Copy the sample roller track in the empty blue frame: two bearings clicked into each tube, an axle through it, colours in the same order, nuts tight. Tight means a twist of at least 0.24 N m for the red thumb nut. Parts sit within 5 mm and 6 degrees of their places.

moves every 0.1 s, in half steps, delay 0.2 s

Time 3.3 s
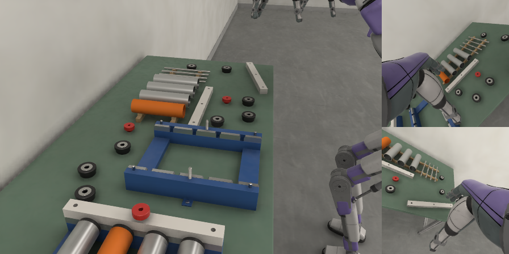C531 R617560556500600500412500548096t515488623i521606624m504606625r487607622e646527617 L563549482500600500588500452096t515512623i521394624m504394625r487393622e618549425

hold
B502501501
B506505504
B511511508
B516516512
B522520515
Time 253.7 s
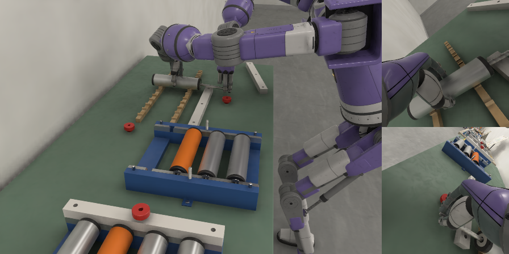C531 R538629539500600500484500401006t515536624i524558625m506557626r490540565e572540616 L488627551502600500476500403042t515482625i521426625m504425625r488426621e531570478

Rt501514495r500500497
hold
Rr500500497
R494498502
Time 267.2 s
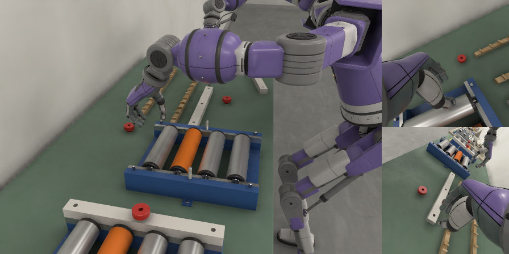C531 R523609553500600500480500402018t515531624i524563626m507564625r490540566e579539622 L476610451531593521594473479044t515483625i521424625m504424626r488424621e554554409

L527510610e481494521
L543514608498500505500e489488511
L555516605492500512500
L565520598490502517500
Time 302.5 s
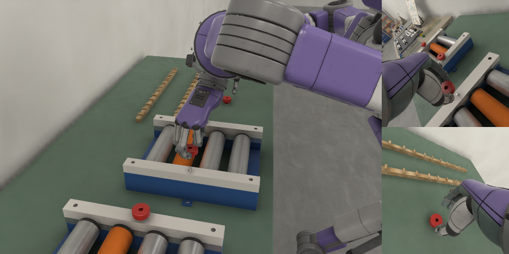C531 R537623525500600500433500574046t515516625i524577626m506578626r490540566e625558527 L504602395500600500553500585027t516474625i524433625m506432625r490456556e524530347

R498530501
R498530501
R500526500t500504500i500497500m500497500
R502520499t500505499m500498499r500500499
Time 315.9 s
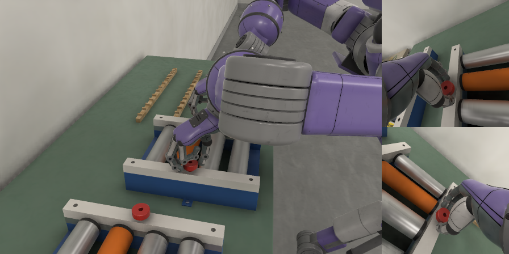C531 R515613452500600500401500511037t515521625i524572626m506573626r490541566e573536512 L504613396500600500596500529037t515479625i524427626m506427625r490460566e525541331

R498500501500500500500t500505500i500494500m500494500 Lt500494500i500506500m500505500
Rt500505500i500494500 Lm500505500
R500500500t500502499i500499499m500499499 Lt500498500i499502500m500501500
Rt501511497i499496498m500497498r500500499 Lt501488497i499505499m500505498r500500498
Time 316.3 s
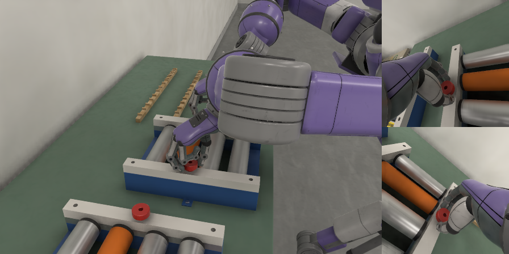C531 R515613452500600500401500511030t515523625i524568626m506568626r490541566e573537512 L504613396500600500596500529029t515476625i524431626m506431626r490460566e525541331

Rt502521494i498492497m500492496r500500497 Lt502478493i498509497m499509496r500500497
Rt502528491i498487497m500488496 Lt502476492i499511497m499511496r500500497
Rr500500497 Lt502476493i499512497m499512496r500500497
Rt503527491i498487496m500489496r500500497 Lt502477493r500500497
Rt503525492i498488496m500490496 Lm500511496r500500497
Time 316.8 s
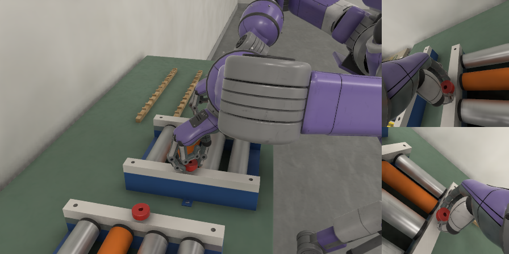C531 R516613452500600500401500511026t515526624i524567625m506567624r490541563e573537512 L504613396500600500596500529026t515473624i524432625m506433625r490460563e524541331

Rr500500497 Lt502479493i498510497m500509496r500500497
R498500501500504500500t503523493i499490497m500491497 L500500500500502500500t502482495i498509498m500508498r500499497
R498500501500522500500t502517496i499493498m500494498r500501497 L500500500500522500500t501483495i498508498m500507498r500499497
R500500500500546500500t502519495i499492498m499493498 L500500500500548500500
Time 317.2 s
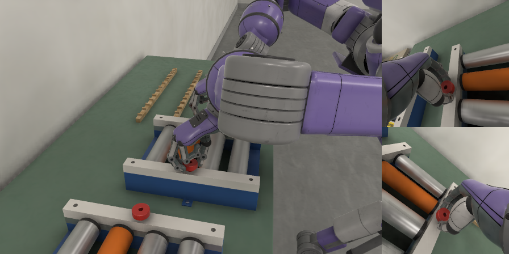C531 R515613452500600500401500512026t515525624i523566625m506566624r490541559e573537512 L504613396500600500596500528026t515474624i524433625m506433625r490459559e525541331

R497500499500574500500t502521494i499491498m499492497r500501498 L499502498500574500500t501484496r500499498e530496433
R498500501500594500500t503523493i499489497m499491496r499501499e430496432 L499502498499594498500i499508498
R498500501500602500500i499490497 L500502500499600498500r500498499
R498500501502604499500m500491497r500501499 L500502500502602499500t500485496
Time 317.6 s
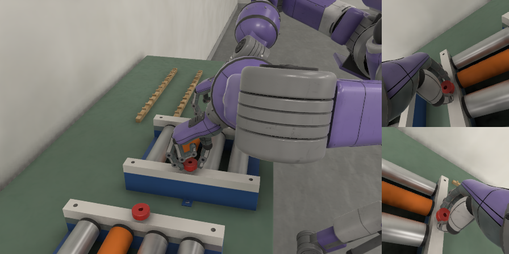C531 R515613452500600499414500550027t514525624i524567625m506566625r490542557e566537506 L504613395500600499599500487026t515474624i523432625m506433625r490458556e528541322

R498500501502588499500e454508443 L500502500502588499500e532490458
R498500501502574499500 L500502500502574499500e519476483
R498500501500566500500e477488455 L500502500501566497500
R500500500500564500500 L500502500502562499500
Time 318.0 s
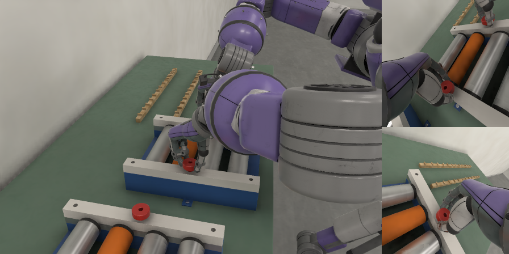C531 R515613452500600500467500594026t514525624i524566625m506566625r490543556e553538492 L504613395500600499567499425026t515474624i524433625m506433625r490456555e536540309

R500498500502562499500e484486463 L498500501500560500500e495534493
R498500501500560500500e486488467 L498502501500560500500e492560492
R498500501500562500500e494498485 L500502500500564500500t500483496m500506498e487566501
R498500501500578500500 L500500500500578500500e476574521
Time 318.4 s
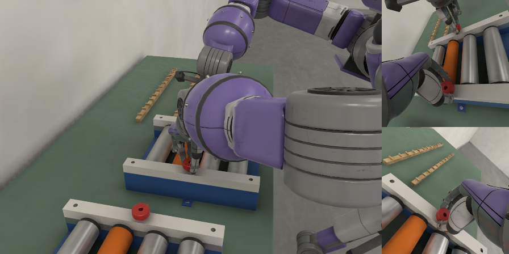C531 R516613452500600500515500599026t514525624i524567625m506567625r490543556e549536484 L504613395500600499526499403026t515474624i524433625m506433625r490456555e537541308

R498500501500596500500 L500502500500596500500
R498500501500602500500 L500502500500604500500
R501500502500606500500 L501502502500608500500t499485496i499507498
R501500502498606501500t504521494m500490496 L501502502499608498500t498486496e453510594
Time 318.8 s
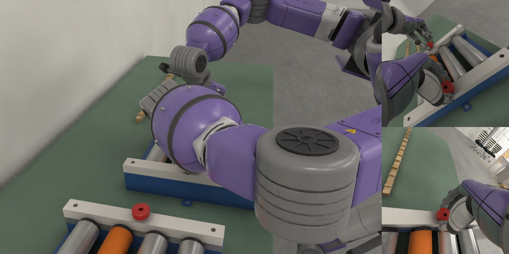C531 R515613451500600500577500564026t514526624i524567625m506567625r490543556e546540480 L504613395500600500455500410026t515474625i524433625m506433625r490456555e530556315

R500500500498604501500 L501502502498606501500m501505498
R500500500500606500500e519508540 L501500502498608501500e467490596
R498500501500606500500 L501500502498608501500t499483495m500506498
R501500502499604503500 L501500502496606502500t500481495i499508498m500507498e482488586
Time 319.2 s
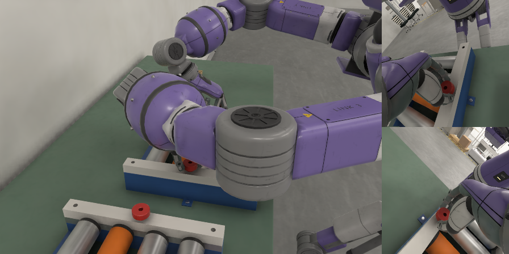C531 R515613451500600500600500499026t516526624i524567625m506567625r490543556e547544484 L504613395500600501408501461026t514475624i524433625m506433625r490456555e524558329

R501502502499606503500 L501500502496606502500t500481495e489472576
R501502502498604501500 L501500502497606503500t500480494e495454565
R501500502498600501500e562498569 L500500500499604503500e499454550
R500500500498586501500 L500500500498588501500t499481495e501462539
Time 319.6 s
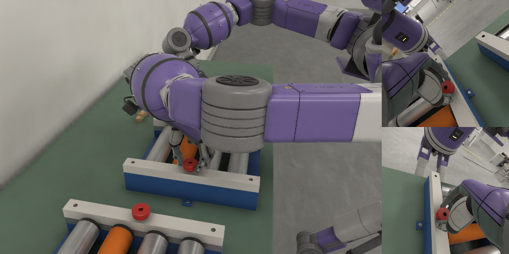C531 R515613452500600500569500428026t516526624i524567625m506567624r490543556e555544497 L504613396501600501407500538026t515474624i524433625m507433625r490456555e520554347

R500500500499564503500t501516495i498491498m500493497 L500500500496566502500t499486497i499506499m500506498e503466527
R500500500501536502500t500506499i499497499m500497499 L500500500496538502500t500495499i500502499m500502499
Rt500499500i500501500m500501500 Lt500501500i500499500m500499500
Rt500499500i500501500m500501500 L500500500499502503500t499501500i500499500
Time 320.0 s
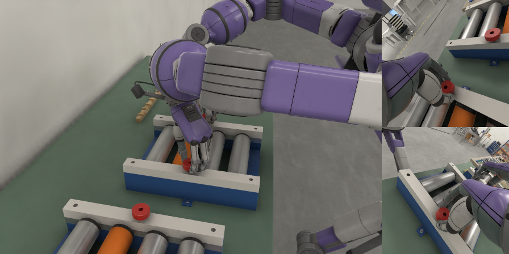C531 R515613452500600500518500402027t516525624i524568625m506567624r490543556e567543509 L504613396501600500445500583027t516474625i524432625m507433625r490456555e520545355

Rt500499500i500502500m500502500 Lt499502500i500498500m500498500
Rt500498500i500502500m500502500 L499500498t499502500i500498500m500497500
Rt500497500i500503500m500503500 Lt499504500i500496500m500496500
Ri500502500r500500501 Lt500503500i500498500
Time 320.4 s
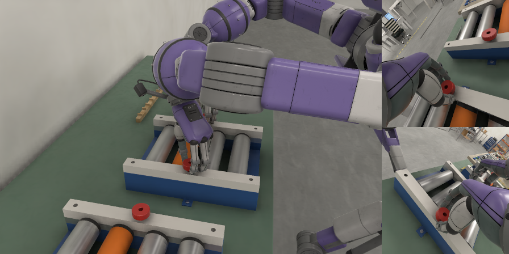C531 R515613452500600500517500402032t516523624i524570625m506569625r490543556e568542509 L504613396500600500445500584032t515477625i524430625m507430625r490456555e520545355

Rm500502500r500498505 Lr500502504
Rt499500500r500497506 Li499500500r500501505
R502500499500496500500t499500500i500501500r500498507 L500500500500496500500r500501505
R502500499500476500500r500499505 L500500500500476500500r500501505
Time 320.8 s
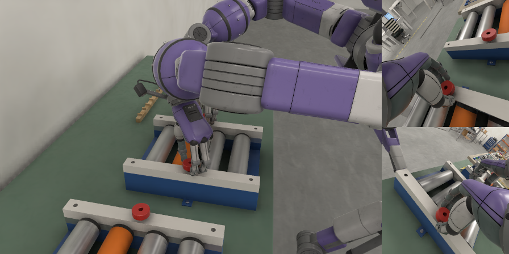C531 R515613452500600500518500402036t516521624i524572625m506572625r490542559e568542509 L504613395500600500445500584037t515479625i524428625m507427625r490458558e520545355

R500502500500450500500m500501500r500500504 L500500500500452500500r500501505
R498502501500424500500 L497500499500424500500r500501504e500506480
R497500499500406500500 L498502501500404500500
R499498498502398499500 L500500500500398500500r500501501e504510448
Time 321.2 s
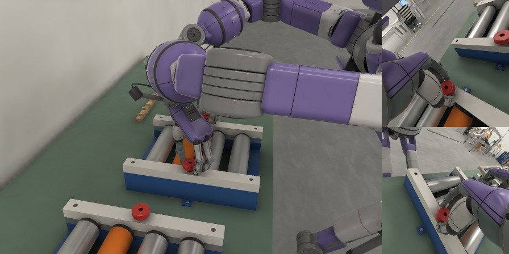C531 R515613452499600500543500410037t515521624i524573625m506572625r490540565e564544507 L504613396500600500426500567037t515480625i523427625m507427625r490459564e520546354

R499500498502394499500 L501500497502394499500
R499500498502394499500 L499500498502396499500e513500423
R500502500502392499500 L500502500500394500500
R500498500502394499500 L500498500500394500500e525490411
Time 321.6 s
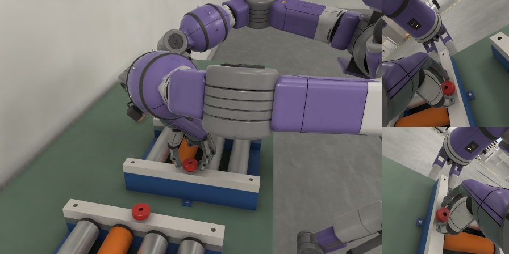C531 R515613452499600499594500465037t515521624i524573625m506573625r490540566e552546493 L504613396500600500400500495037t515480625i523427625m507427625r490460566e520548344

R500498500502396499500 L500498500503396501500
R500498500503396501500e491458463 L502498499503396501500e538484410
R500500500503394501500 L501500497503394501500
R500498500502396499500e504462490 L501500497503396501500e544462436
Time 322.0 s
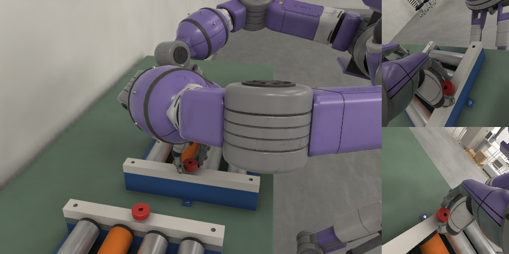C531 R515613452500600499586500552037t515521624i524573625m506573625r490540566e546542481 L504613396500600499441499419037t515480625i523427625m507427625r490460566e528546321

R500500500500402500500 L501500502501400502500
R500500500500426500500 L501498502501426502500
R501500502500450500500 L501498502503450501500
R498500501500462500500 L500500500503460501500e513442514
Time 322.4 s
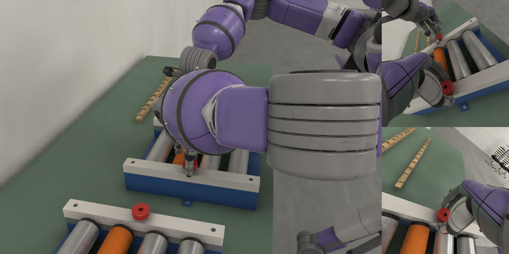C531 R515613451500600500537500593037t515521624i524573625m506573625r490540566e547536480 L504613395500600499503499400037t515480625i523427625m507427625r490460566e534538313

R500500500500464500500 L500500500500462500500e508436529
R500500500500464500500 L502498499498464501500e508444529
R500500500500464500500 L502500499500464500500e505468517
R500500500500460500500 L503500501500462500500e503498497
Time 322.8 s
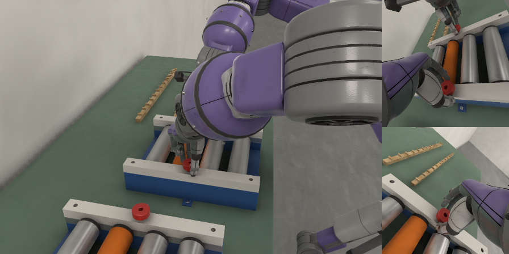C531 R515613452500600500503500600037t515521624i524573625m506573625r490540566e549533483 L504613395500600499536500407037t515480625i523427625m507427625r490460566e537524317

R500500500500460500500 L503500501500460500500
R502500499500462500500 L500500500500458500500e496546471
R500498500500462500500e514500522 L498498501500458500500e493554473
R500500500500454500500 L498500501500454500500e489552485
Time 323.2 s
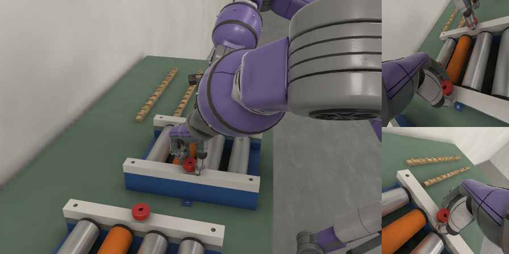C531 R515613452500600500476500597037t515521624i524573625m506573625r490540566e551532486 L504613395500600500559500419037t515480625i523427625m507427625r490460566e538525315

R500502500500430500500 L498500501500430500500e478554505
R500500500498406501500 L500500500500406500500
R501498502497398499500 L500500500501396502500
R501500502500402500500e570532588 L499500503499400503500e455500589
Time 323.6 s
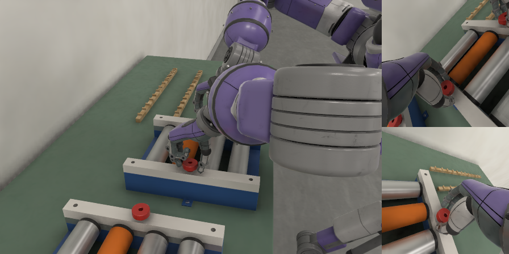C531 R515613451500600500429500570037t515521624i524573625m506573625r490540566e559531496 L504613395501600500593499463037t515480625i523427625m507427625r490460566e533538315

R500502500500418500500 L499500503498418501500
R500500500498440501500 L501500502497440499500
R500498500498468501500 L502502499497468499500
hold
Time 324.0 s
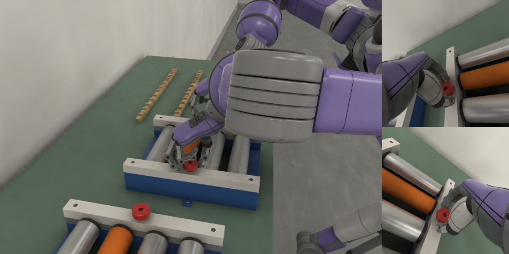C531 R515613452500600500401500515037t515521624i524573625m506573625r490540566e571536510 L504613396500600500597500524037t515480625i523427625m507427625r490460566e525539330

hold
Rt500503500i499498500m500498500 L500500500500500500500t500496500i500503500m500504500
Rt500505500i499496500m500496500 Lt500494500i500505500m500505500
Rt500505500 Li500505500m500505500
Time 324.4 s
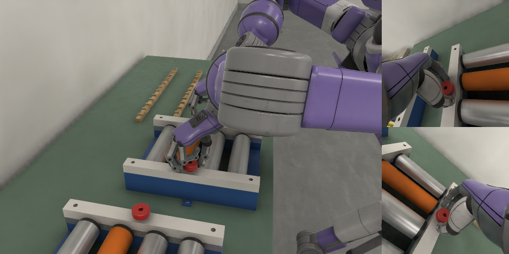C531 R515613452500600500401500511037t515521624i524573625m506573625r490540566e573536511 L504613396500600500596500529037t515480625i523428625m507427625r490460566e525539332

Rt500499500i500496500m500496500 Lt500499500i500502500m500501500
Rt500499500i500496501m500496501 Lt501489497i500504499m499505498r500500499
Rt500504499i501500500m501500500 Lt502478493i499509497m499510496r500500497
Rt501515496i500496498m500496498r500500498 Lt502472491i499512496m499513495
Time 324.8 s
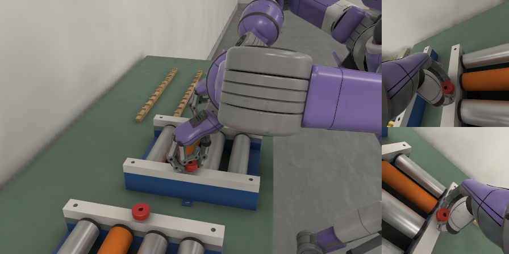C531 R515613452500600500401500511031t515522624i523568625m506568625r490540566e573536511 L504613396500600500596500529029t515476625i524432625m506432625r490460566e525539332

Rt502525493i499491497m500491496r500500497 Lt501478493i499510497m500510496r500500497
Rt502528491i498488496m499488495 Lt501481495i499509498m500510497r500500497
Rr500500497
Ri498488497m500488496r500500497 Lm500509497r500500497
Lt500482495i499508498
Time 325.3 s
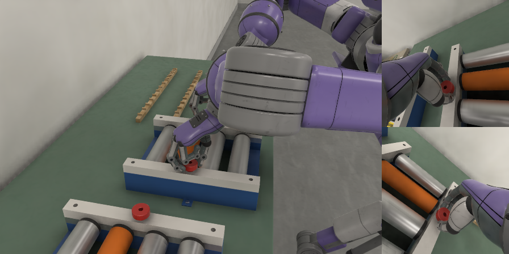C531 R516613452500600500401500511026t515526624i524567625m506567624r490540563e573536511 L504613396500600500596500529026t516474624i524433625m506432625r490460562e525539332

Rt503527491r500501497 Lt500483495i499507498m500508497r500499497
R497500499500506500500t502526492m500489496 L500500500500506500500t500484496
R497500499500526500500t502524492i499490497m499490496r500501497 L500500500500526500500t500485496i499506498r500499498e509494475
R498500501500552500500t502523493i499491497m499491496 L499500498500552500500m500507497r500499499
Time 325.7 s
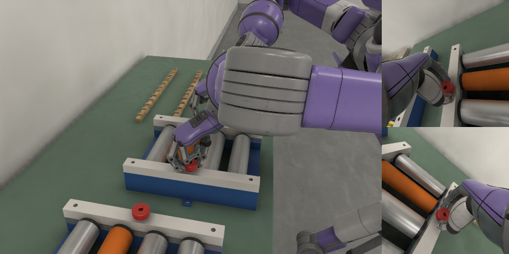C531 R516613452500600500401500512026t515526624i524566625m506566625r490541559e572536511 L504613396500600500596500528026t516474624i524433625m506432625r490459558e525539332

R498500501500578500500t502521494i499492498m500492497r500501498 L499500498500578500500r500499499e532498426
R498500501500596500500t502520494 L499500498499596498500t500483496i499507499m500508498r500499499
R497500499503604501500i499493498m500493497r500501499e431504425 L500500500502604499500t500480494i498509498m499510497r500499499e547500415
R497500499503600501500t503519495m500493498 L500502500502600499500t501475492i498512497m499512496
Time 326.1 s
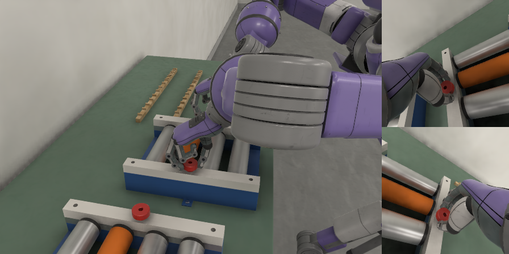C531 R516613452500600499416501554026t514526624i524566625m506566624r490542556e561536501 L504613396500600499599500483027t516474624i524433625m507432625r490458556e531539318

R498500501502584499500 L500502500502584499500t501476492i499511497e529482466
R498500501500568500500t505520495m500491497 L499500498502566499500t501478493m500511496
R500500500500558500500e478498464 L499500498500558500500i499510497
R498500501502558499500e481484460 L498500501500558500500t501479494e501502497
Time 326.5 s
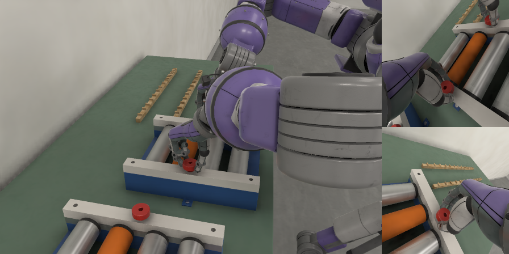C531 R515613452500600499462501593026t513526624i524566625m506567625r490543556e553538492 L504613396500600499570499429026t516474624i524433625m506433625r490457556e536537310

R498500501502558499500e485488465 L498500501502556499500t500480494i498509497m500510496e497536488
R498500501500560500500e487488469 L498500501502556499500i498508498e496558486
R498500501500560500500 L498500501500560500500t500481495e489568494
R498500501501574502500t504518495i498493498m499492497 L498500501499574498500t500480494m499509497e482576510
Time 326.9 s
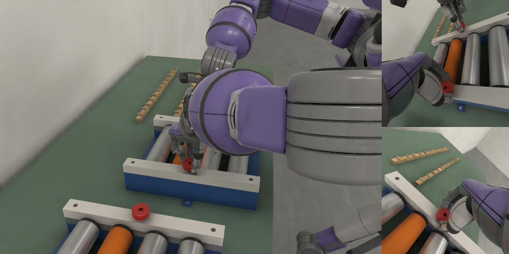C531 R516613451500600500505500600026t514526624i524566625m506567625r490543556e549537484 L504613395500600500534500406026t516474624i524433625m507432625r490457556e537538309

R498500501500592500500 L498502501499590498500
R498500501500604500500 L498502501501604497500
R499500503500608500500e498522505 L499500503501608497500
R499502503500608500500t504521494i499491498m500491497 L499500503500608500500e454512587
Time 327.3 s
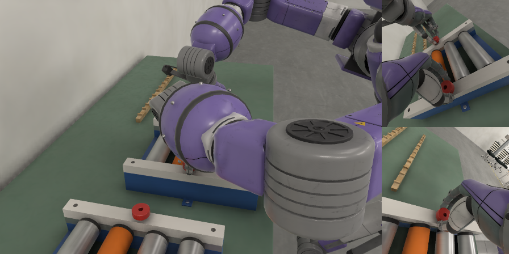C531 R516613451500600500565500576026t515526624i524567625m505567625r490543556e546540480 L504613395499600499470499405026t516474624i523432625m506432625r490457556e531554314

R500500500500606500500i499490497 L501500502500606500500i499510497m500510496
R500500500500604500500m500490496 L501500502499606498500e466498595
R501502502500606500500 L501500502497606499500t499479493m500511496e471488597
R501502502498606501500t502520494 L502500504498604501500t499478493
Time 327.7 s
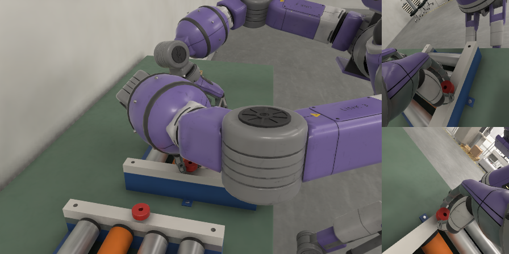C531 R515613451500600500599500516026t516527624i524567625m505567625r490543556e547543483 L504613395499600501415500447026t516474624i523433625m506432625r490457556e524556327

R501502502498606501500m500491497 L502500504498606501500i499510497e487492577
R500502500498606501500 L502500504498606501500e491474571
R500502500498608501500 L502500504498606501500e498452562
R500500500498592501500 L503500501497592499500e502456545
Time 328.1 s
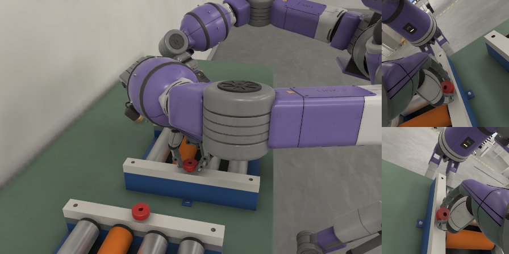C531 R515613452500600501581501441026t516527624i524567625m505567625r490543556e554544495 L504613395500600501403499523026t515474624i524433625m506433625r490457556e520554345

R500502500497570499500t502519494i498491498m500492497 L503500501497572499500t499480494i499509498m500510497
R500500500497544499500t501509498i499496499m500496499 L503500501498544501500t500491498i499504499m500505499
R500500500498520501500t500499500i500501500m500501500 L503500501498518501500t501500500i500499500m499500500
Lt500501500i500499500m500499500
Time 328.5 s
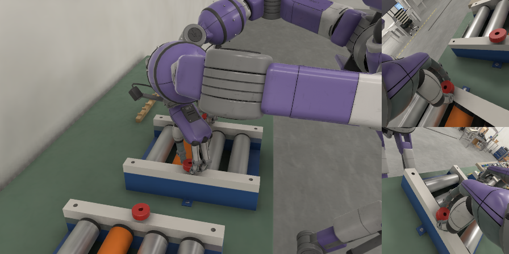C531 R515613452500600500526500403026t516527624i524567625m505567625r490543556e566542508 L504613395500600501439500579026t515474624i524433625m506432625r490457556e520547354

Rt500499500i500502500m500501500 Lt500501500i500498500m500498500
Rt500498500i500502500m500502500 Lt499501500i500498500m500498500
Rt500497500i500503500m500503500 Lt499502500i500497500m500497500
Lt499503500i500498500
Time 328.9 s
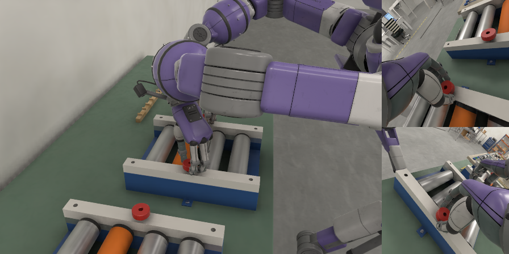C531 R515613452500600500517500401031t515524624i524570625m505569625r490543556e568541509 L504613396500600500445500584031t516477625i524430625m506430625r490457556e520546355

Rt500498500i500501500r500499503
Rm501501500r500499505 Lr500501503
R500500500500498500500i500501500r500499505 Li500499500r500502506
R500500500500482500500r500499506 L500500500500482500500m500499500r500503507
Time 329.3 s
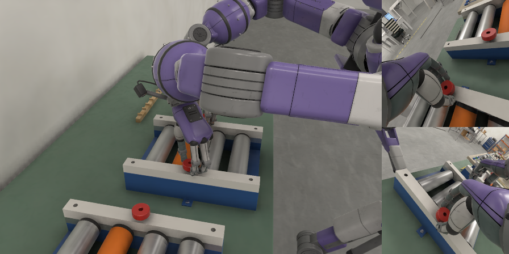C531 R515613452500600500517500401035t515522624i524572625m505572625r490542557e568541509 L504613396500600500445500584036t515479625i524429625m506428625r490457556e520546355

R500500500500458500500m500501500r500499505 L500500500500458500500r500501506
R500502500502432499500r500499504 L497500499500432500500r500500504e500506485
R499500498502410499500 L497500499500410500500r500500503
R499500498500396500500 L499500498500396500500e502510454
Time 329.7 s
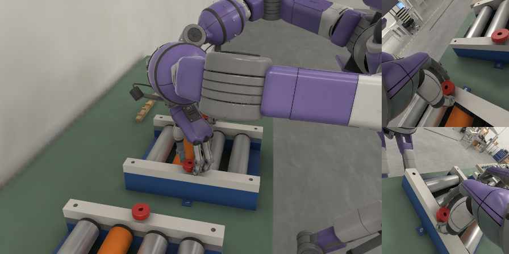C531 R515613452500600500545500411037t515521624i524573625m506573625r490540565e562543505 L504613396500600500424500565037t515479625i524428625m506427625r490460564e520548354

R499500498500394500500 L499500498500394500500
R500500500502394499500 L500500500500394500500e512502425
R500500500502394499500 L502500499503396501500
R500500500502394499500 L500498500503396501500e525492409
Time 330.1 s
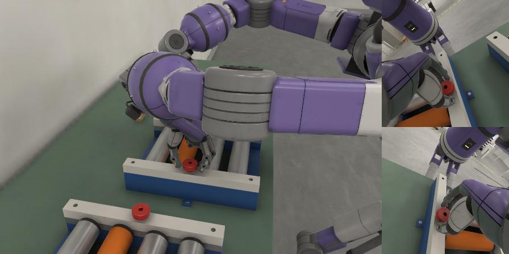C531 R515613452499600499592500460037t515521624i524573625m506573625r490540566e553545494 L504613396500600499400500501037t515480625i524428625m506427625r490460566e520549345

R499500498503396501500 L500498500502396499500
R500498500503396501500e488474466 L500500500502394499500e536486411
R500498500502396499500e496456469 L501500497501396502500
R500498500502398499500 L501498497501400502500
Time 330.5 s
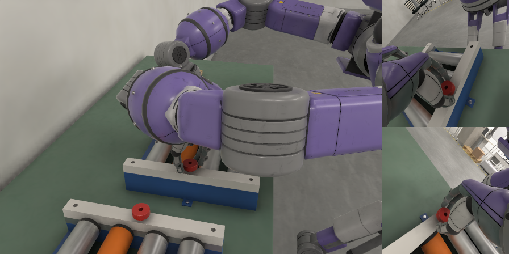C531 R515613452500600499589501546037t515521624i524573625m506573625r490540566e546542482 L504614396500600499437499422037t515480625i524428625m506427625r490460566e527547322

R500500500500406500500 L502498499503406501500
R500502500500418500500e509474507 L501500502503416501500e531452472
R500500500500436500500 L501500502503434501500
R500498500500450500500 L503498501501450502500
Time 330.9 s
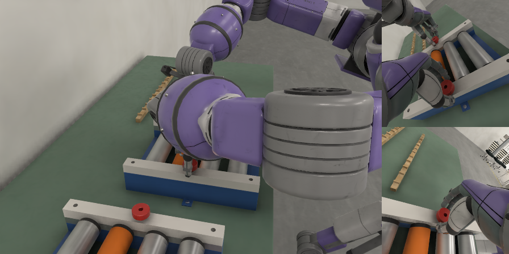C531 R515613452500600500537500593037t515521624i524573625m506573625r490540566e547535480 L504614395500600499503499400037t515480625i524428625m506427625r490460566e535539311

R500500500500456500500 L502500499500456500500
R500500500500456500500 L500500500500456500500e507446523
R500500500500456500500 L502500499500454500500e505470513
R501500502500456500500e512498523 L503500501499454498500e501508493
